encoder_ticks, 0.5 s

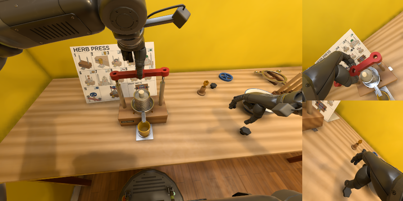R joints 115 109 -99 134 82 -68 18, 322 -403 117, 0 0 -100, 99 15 0, 62, tips 15 8 125, 24 86 126, 6 86 126, -10 40 66, -22 39 59. L joints 118 20 -81 107 80 -98 86, 429 2 273, 0 0 -100, -100 -1 0, 31, tips 15 -21 124, 23 -67 125, 6 -67 125, -10 -43 56, -22 -42 51. Torso joints 262. Base. Head -5 45. Camera 104 -10 488, 65 -6 -76, -8 -100 0
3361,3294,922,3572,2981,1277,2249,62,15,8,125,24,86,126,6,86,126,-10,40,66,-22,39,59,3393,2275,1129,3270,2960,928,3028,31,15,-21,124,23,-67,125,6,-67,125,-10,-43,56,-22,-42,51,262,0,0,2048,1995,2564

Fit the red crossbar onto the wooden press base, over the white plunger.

3363,3437,852,3499,3011,1331,2011,63,15,8,125,24,85,126,6,85,126,-10,40,65,-22,39,59,3389,2276,1126,3270,2957,931,3028,16,16,-42,119,22,-57,122,6,-57,122,-11,-43,56,-21,-42,51,265,0,0,2048,1993,2564
